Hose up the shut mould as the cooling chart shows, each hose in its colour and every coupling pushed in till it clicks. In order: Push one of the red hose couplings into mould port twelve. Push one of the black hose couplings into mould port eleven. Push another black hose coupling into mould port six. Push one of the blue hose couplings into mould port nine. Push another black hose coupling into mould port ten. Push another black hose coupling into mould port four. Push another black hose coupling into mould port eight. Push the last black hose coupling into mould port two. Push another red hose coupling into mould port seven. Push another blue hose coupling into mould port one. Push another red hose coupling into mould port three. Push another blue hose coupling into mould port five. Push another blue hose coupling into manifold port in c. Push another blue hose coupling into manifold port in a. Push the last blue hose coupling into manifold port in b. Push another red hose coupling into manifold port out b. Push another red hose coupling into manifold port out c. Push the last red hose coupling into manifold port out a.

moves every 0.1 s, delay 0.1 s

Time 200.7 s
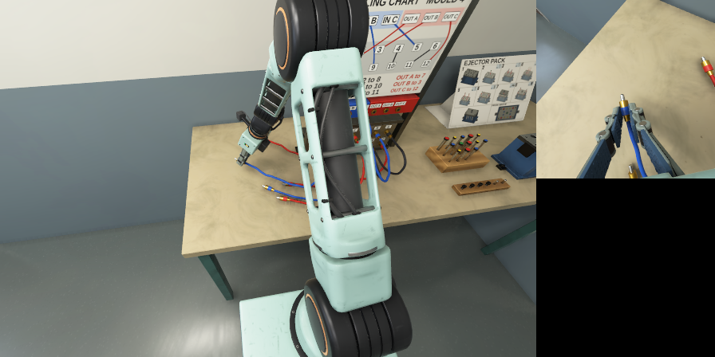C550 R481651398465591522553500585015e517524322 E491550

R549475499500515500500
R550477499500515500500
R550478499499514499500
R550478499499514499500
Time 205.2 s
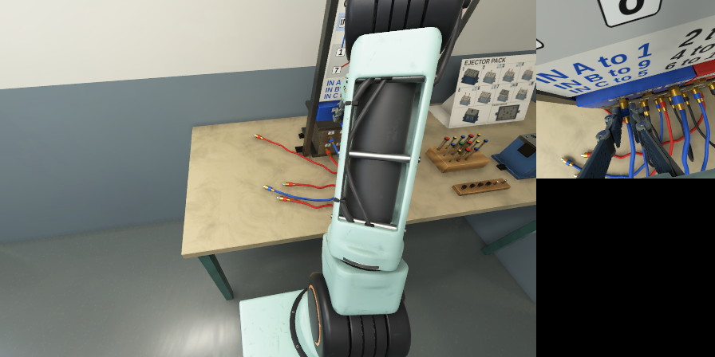C550 R566616414493591541599500516015e533516314 E491550

R500499499500500500500
hold
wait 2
R500500500
hold
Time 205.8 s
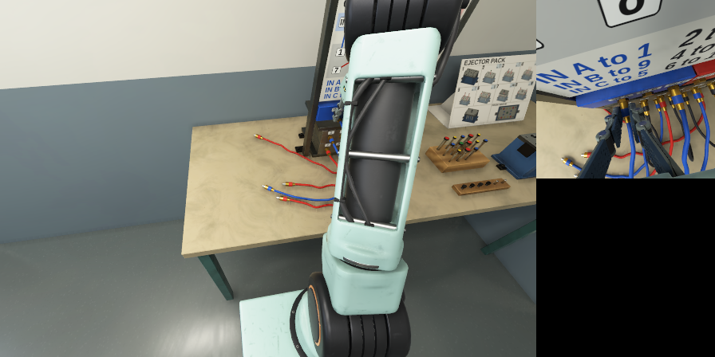C550 R566616414493591541599500516015e533516314 E491550

hold
hold
R500500500500500500510
hold
hold
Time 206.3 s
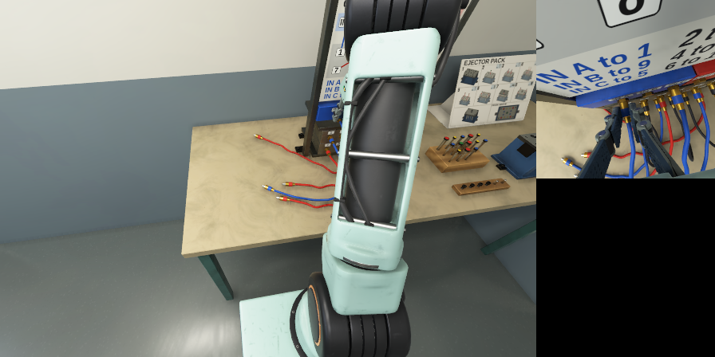C550 R566616414493591541599500516020e533516314 E491550

hold
hold
R500493491499500500500
R499483478
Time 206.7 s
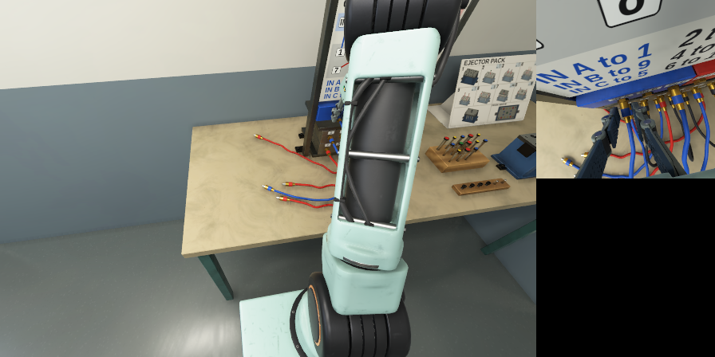C550 R566616414493591541599500516025e533516314 E491550

R489486468500497500500
R474499466500492500500
R464513471499487500500
R461522476499484500505
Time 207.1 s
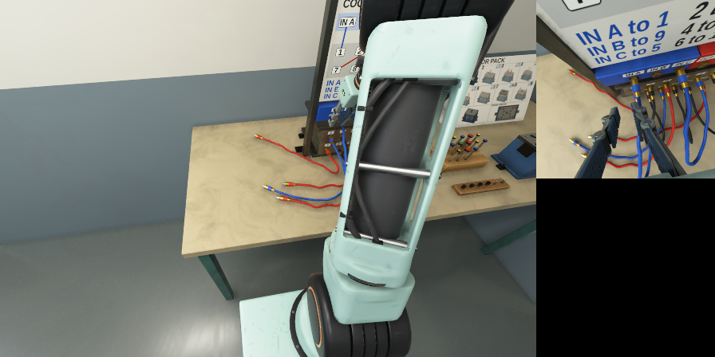C550 R558613401490591540597500524025e532509303 E491550

R462526479500482500500
R461526481500481500500
R461526482500481500500
R462527482500481501500
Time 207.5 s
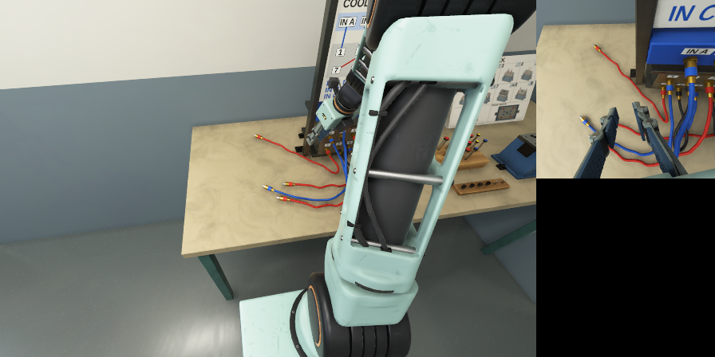C550 R541624392480591536587499549030e532508300 E491550

R462527481500481501500
R462526482500482500500
R461527482500482500500
R462527482500482501500e497508515
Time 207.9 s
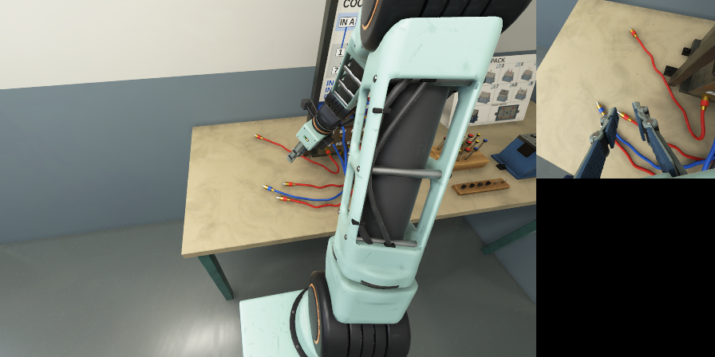C550 R524636384471591530570499571030e533509302 E491550

R464529482500482501500
R466531483500482500500
R474530487500487500500
R484529492500493500500
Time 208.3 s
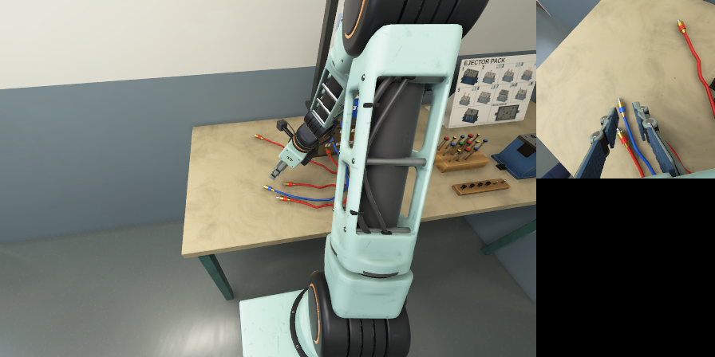C550 R509649377463591521549499587030e532513310 E491550

R493521496500497500500
R498509499
hold
hold
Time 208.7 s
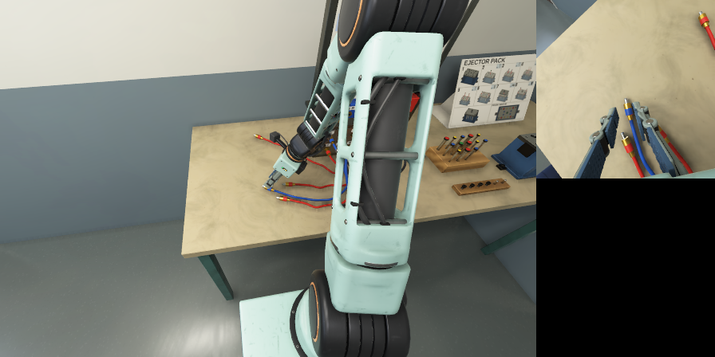C550 R506656375463591519545500589030e533517316 E491550

R500502501
R500514501
R501525501
R501526501499500500500
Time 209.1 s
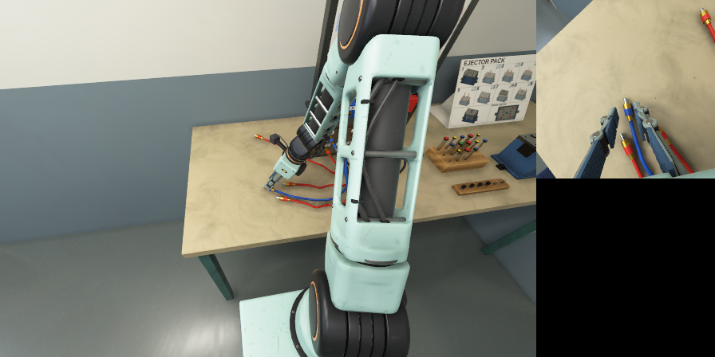C550 R506660376463591519545499589030e534519318 E491550

R501520500
R499511499
hold
hold
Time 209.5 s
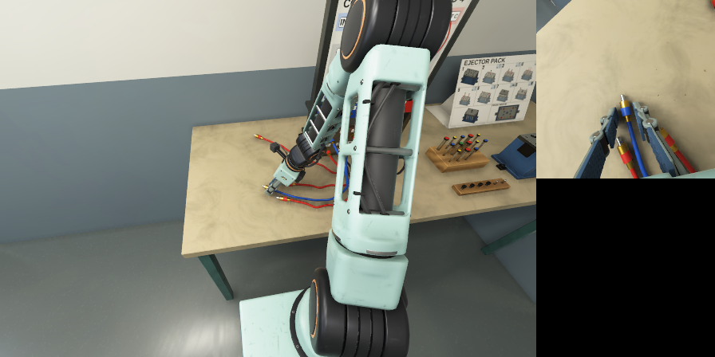C550 R506667375463591519545500589030e538524324 E491550

R500500500500500500470
hold
hold
hold
hold
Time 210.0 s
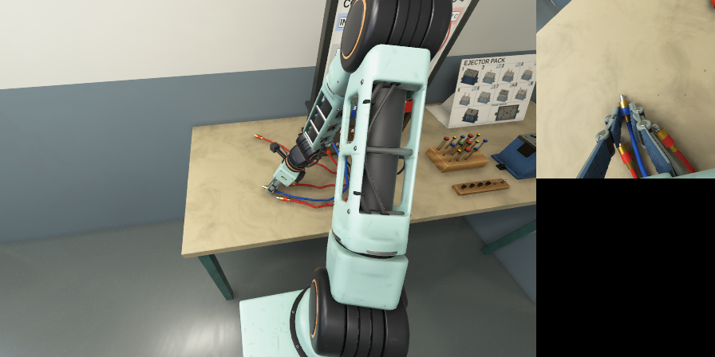C550 R506667375463591519545500589016e538524324 E491550

hold
hold
hold
hold
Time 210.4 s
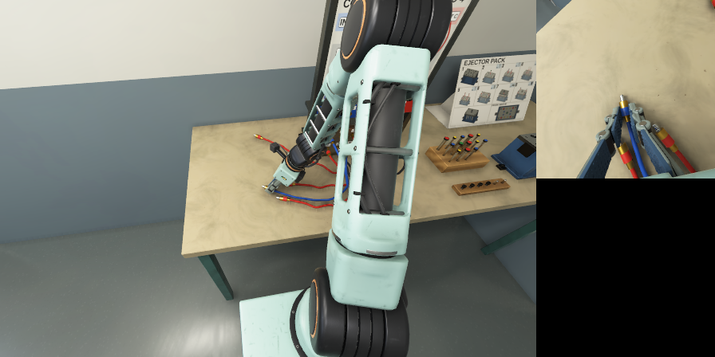C550 R506667375463591519545500589015e538524324 E491550

hold
R501484500
R504467498500501500500
R514460491500503499500
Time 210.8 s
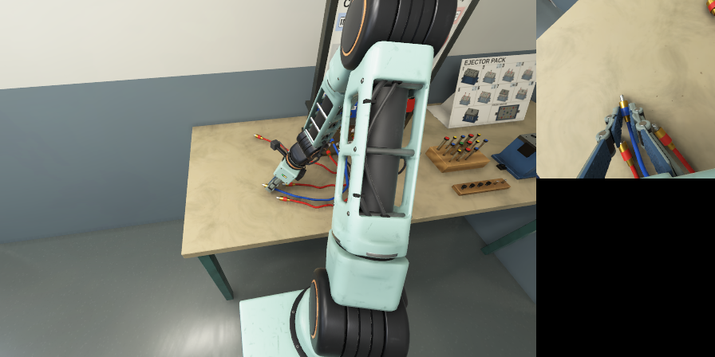C550 R506662375462591519545500589015e537523322 E491550

R525462484500506500500
R535468480500509500500
R540474477499511500500
R543478478499512500500
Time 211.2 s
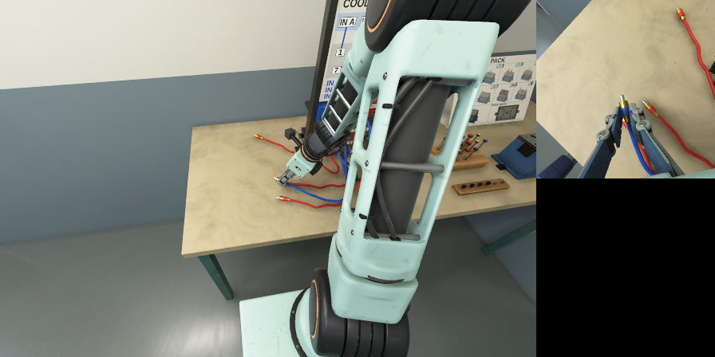C550 R518647368465591523555499584015e536511306 E491550

R545479480499513500500
R546479483499512500500
R547479487499512499500
R547478493500513499500
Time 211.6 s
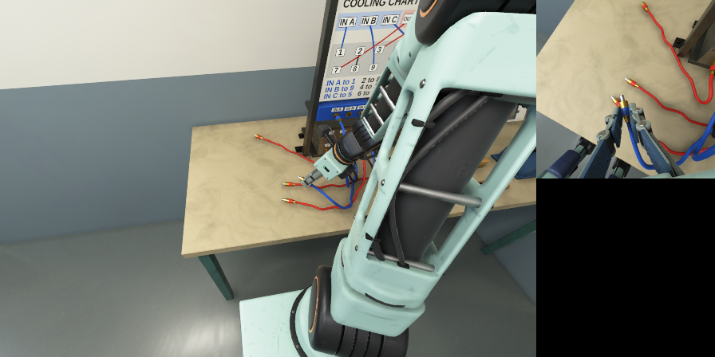C550 R537637360470591529569500572015e538505291 E491550

R548476496500513500500
R548475500499512500500
R548475503499513499500
R546475509500513499500
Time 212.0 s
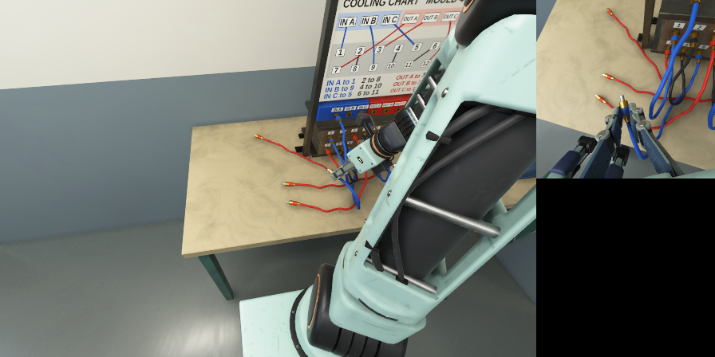C550 R558626359476591534582500557015e539502283 E491550

R544475516500513500500
R537478527500513500500
R529480537500513499500
R518484545500512499500
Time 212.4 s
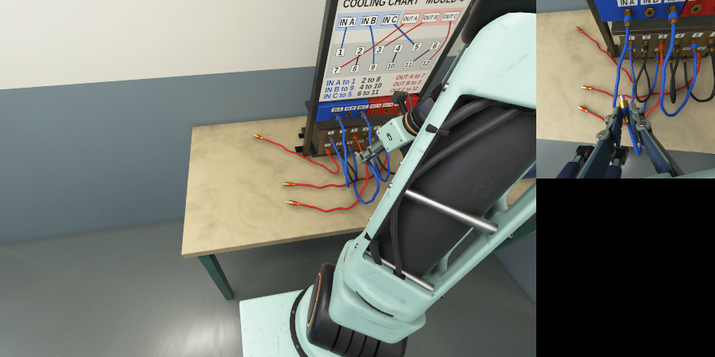C550 R576616367483591537592501540015e541503284 E491550

R510488551501512500500e498509529
R503493553501512500500
R500497553501512499500
R499503551501509499500
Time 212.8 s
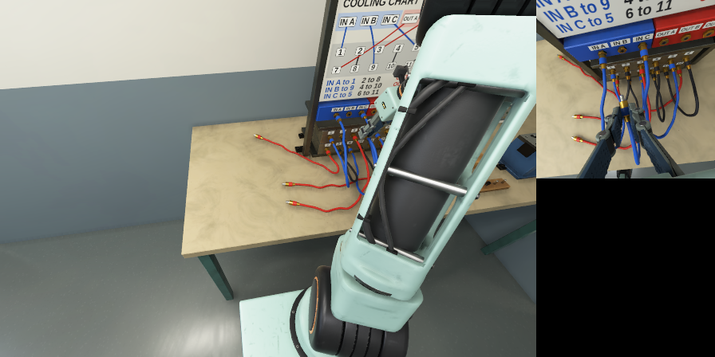C550 R580612389490592539597501523015e541507296 E491550

R497509546501506500500
R496513536
R496512524
R498507511
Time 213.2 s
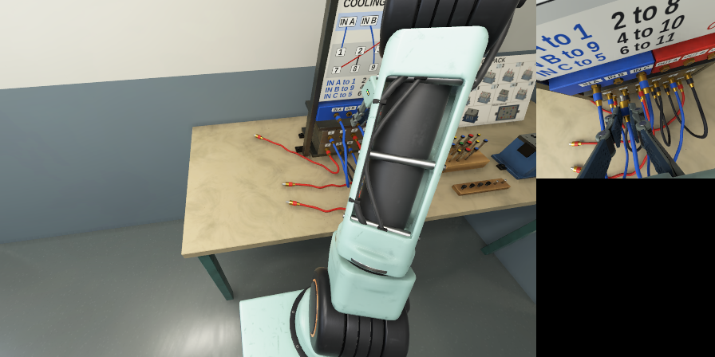C550 R579616407494592539599500516015e541514310 E491550

R499502503
hold
hold
R499500504500501500500
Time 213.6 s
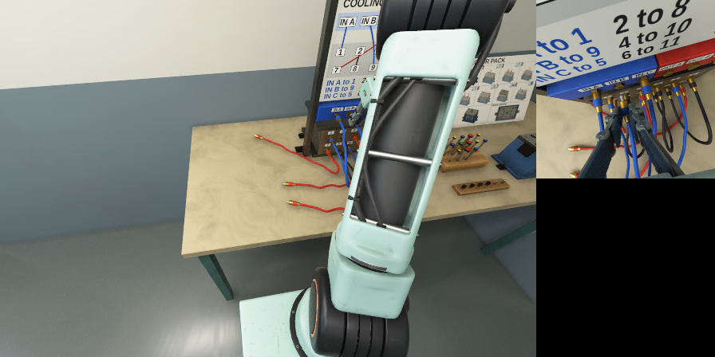C550 R579617409494591540599500516015e541516313 E491550

R498499507500502500500
R498499509
R498500509501500500500
R498500511
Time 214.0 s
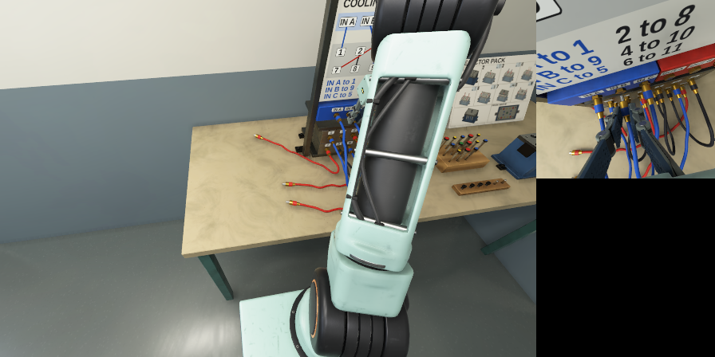C550 R578616412494591540599500514015e541517314 E491550

R498499511502500500500
R497499513503500500500
R497499517
R496498519504500499500
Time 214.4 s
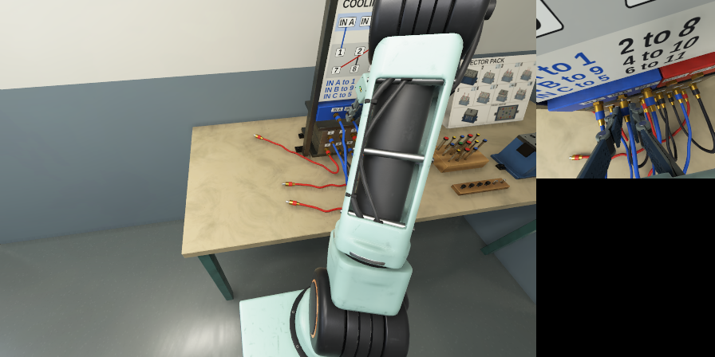C550 R578616415494591541599500514015e541518317 E491550

R496498522505500499500
R496498523
R496498522
R496498519506500500500
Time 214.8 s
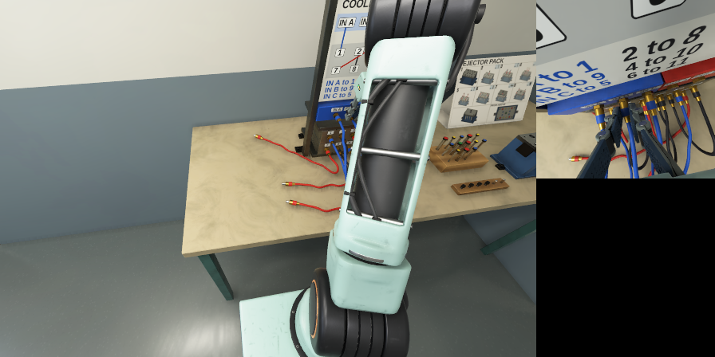C550 R577616417495591541599499514015e541519319 E491550

R496498518
R497498513504501500500
R498499507502501500500
R499500502500501501500
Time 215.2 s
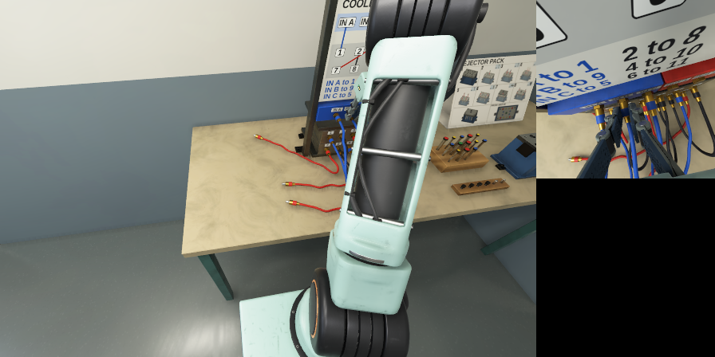C550 R577616417495591541599499514015e541519318 E491550

R500500498499501501500
R500500497
hold
hold
R500499499500500500500
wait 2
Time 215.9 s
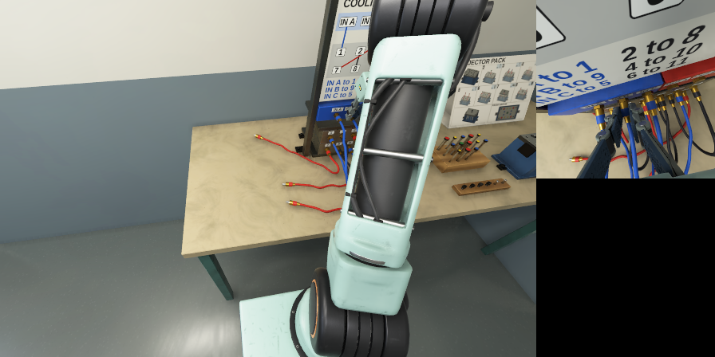C550 R577616416494591541599500514015e541518317 E491550

hold
R500500500
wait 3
R500500499500500500510
hold
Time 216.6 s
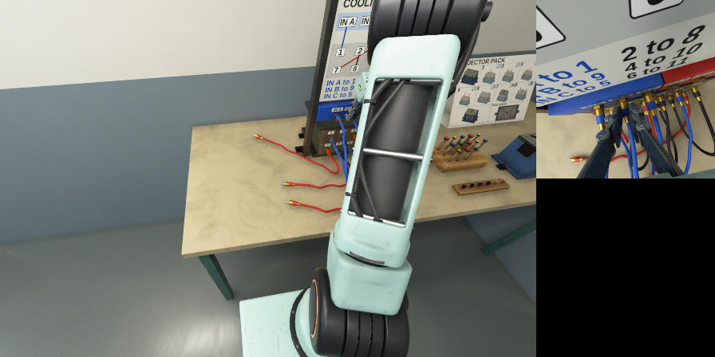C550 R577616416494591541599500514015e541519317 E491550

hold
hold
R500497498
R501488486499500500500
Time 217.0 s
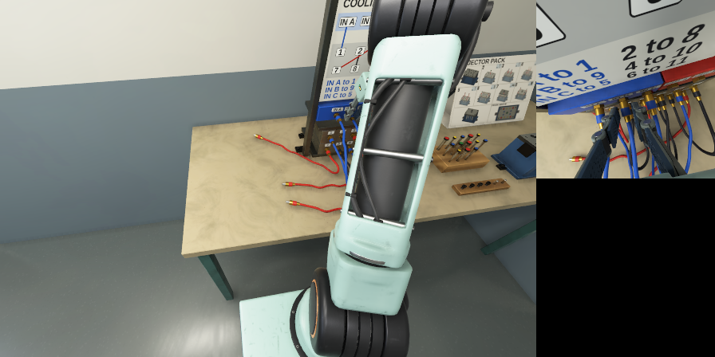C550 R577616416494591541599500514025e541518317 E491550

R499480473499499500500
R488483463500495500500
R478493460500490500500
R473503465499485500500
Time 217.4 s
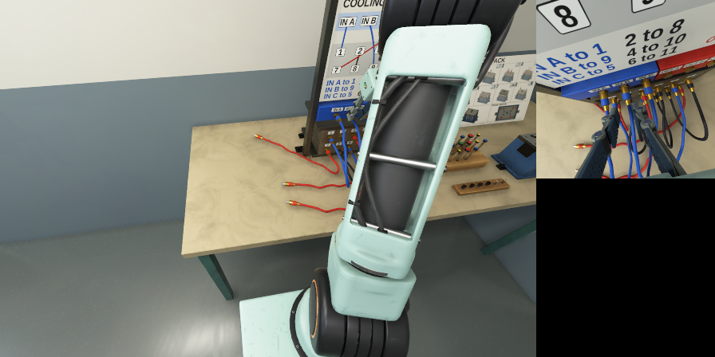C550 R576610406493591541599500517025e539512307 E491550

R472509470499483500505
R471513473499482500500
R472515474499481500500
R473517475499481501500
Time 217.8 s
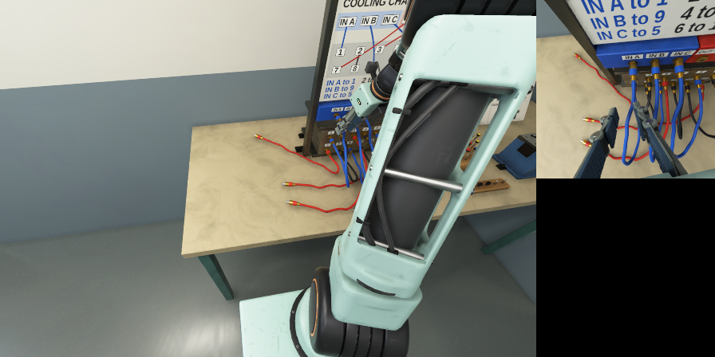C550 R563613392484591538592499540030e539507297 E491550

R474519476500482501500
R474521476500482500500
R475522476499482500500
R476524478499482500500
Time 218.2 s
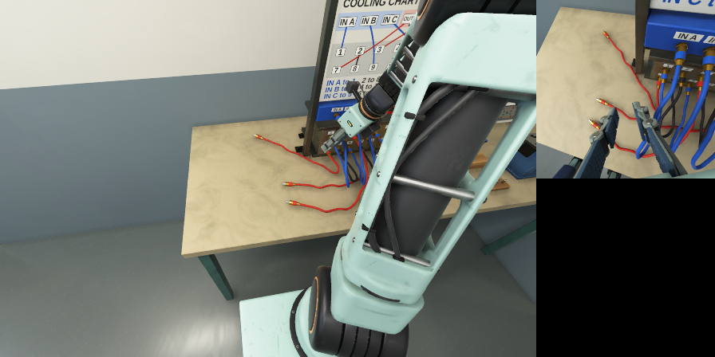C550 R551621381474591532577499564030e539506294 E491550

R477526478500481500500
R477526478500482500500
R478527479499482501500
R478528480499481501500
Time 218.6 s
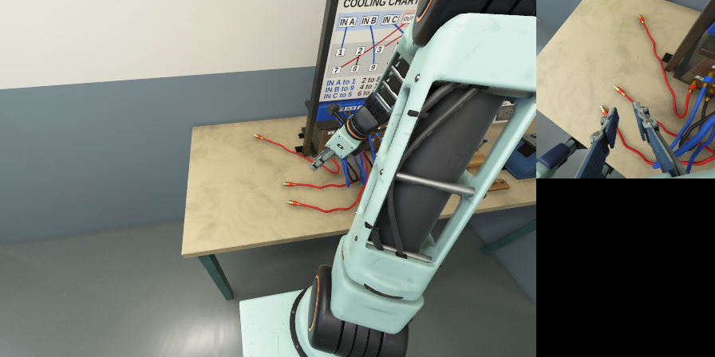C550 R541632371466591524557499582030e541507296 E491550

R479529481500482500500
R480531480500483500500
R481532481500484500500
R487531488500490500500e504513521
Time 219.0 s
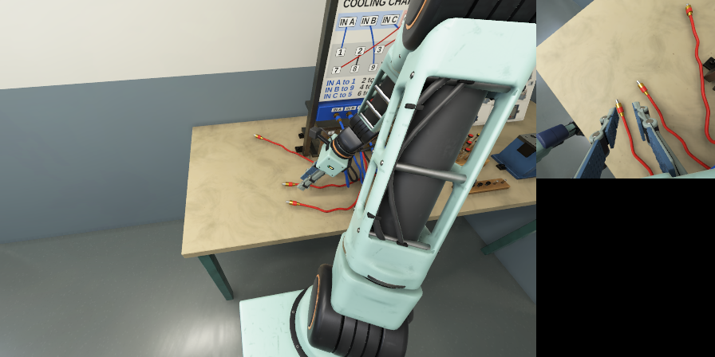C550 R532645363461591513532500595030e543510304 E491550

R493526494500495500500
R497515497
hold
hold
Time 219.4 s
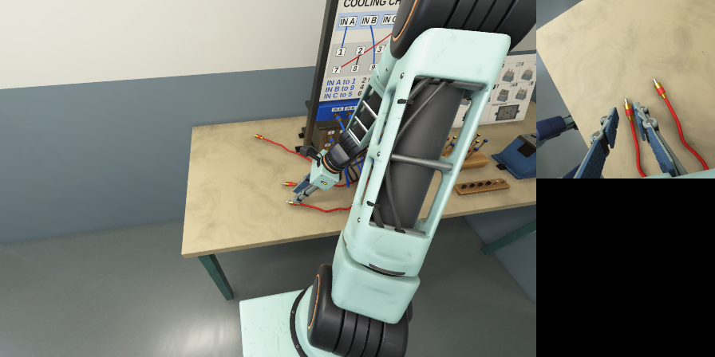C550 R528656359459591509522500598030e545515311 E491550

hold
R501514501
R501527502
R501528502500501500500
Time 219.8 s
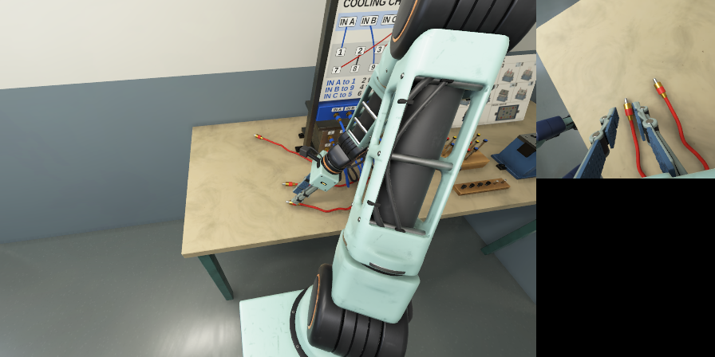C550 R528658359459591509522500597030e546516313 E491550

R501520501
R501510500
R500503500
hold
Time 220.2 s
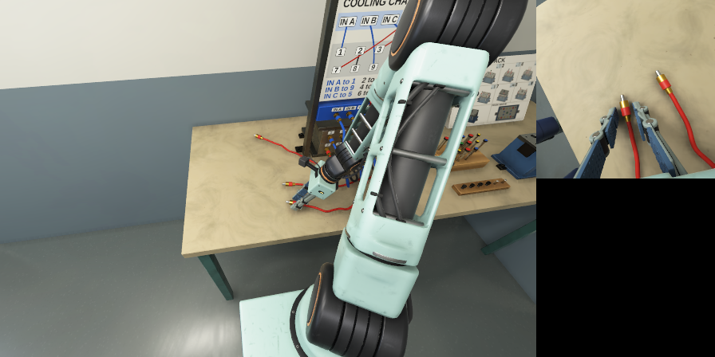C550 R528667359459591510523500597030e551522319 E491550

R500500500500500500470
R500500500
hold
hold
hold
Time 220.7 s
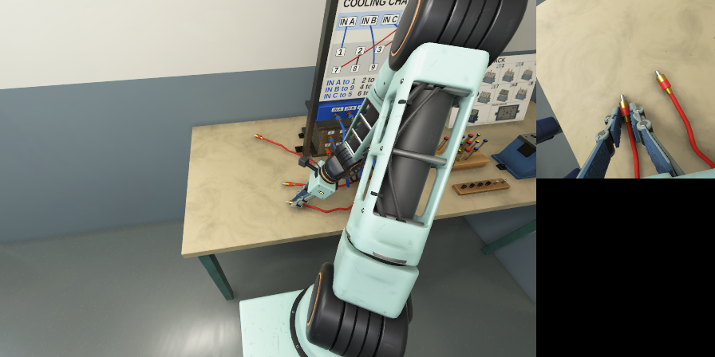C550 R528667359459591510523500597016e551522319 E491550

hold
hold
hold
hold
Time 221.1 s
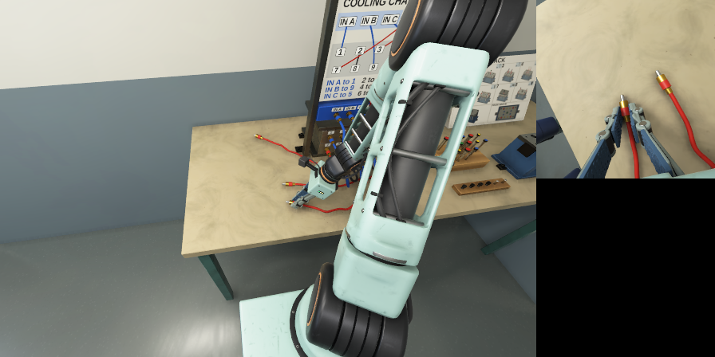C550 R528667359459591510523500597015e551522319 E491550

hold
R500483500
R502464499
R507452497500503499500
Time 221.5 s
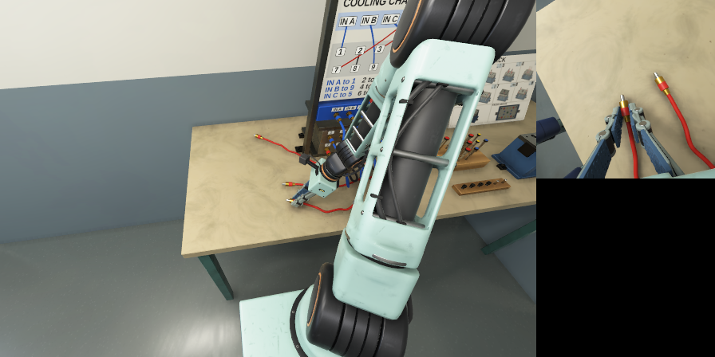C550 R528662359459591510523500597015e550521317 E491550

R513451497500507500500
R525455497499510501500
R537461498499512501500
R545470501499514500500
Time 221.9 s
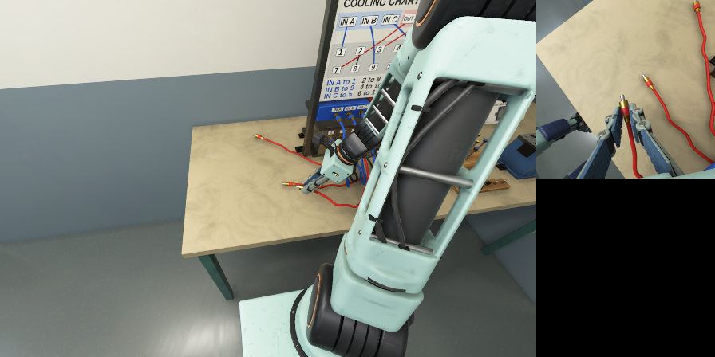C550 R537642358461591515534500594015e544509300 E491550

R551476503500515500500
R552481504500514500500
R554483505500514500500
R553484506500514499500
